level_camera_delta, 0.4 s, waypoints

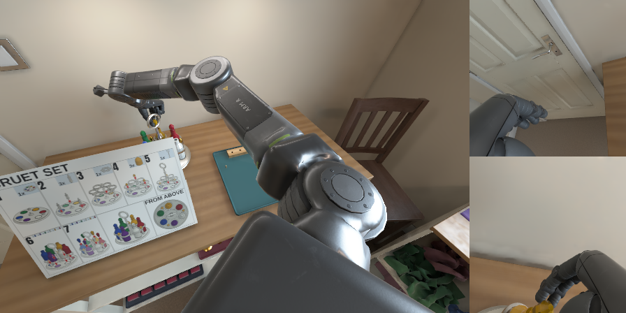R -321 448 603, 0 100 0, 10 0 100, 13, tips 15 32 124, 24 60 125, 6 62 125, -11 43 56, -22 42 51. L -577 144 78, 0 100 0, 81 0 -59, 96, tips 15 12 123, 21 -106 124, 4 -106 125, -13 -107 122, -28 -104 102. Base. Head -54 46. Camera 603, 2 73 68, 100 -2 0

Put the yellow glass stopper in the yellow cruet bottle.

R501509501500500500487t501510497i499495498m500494498r500500500l501499501 L500500500 B500500500
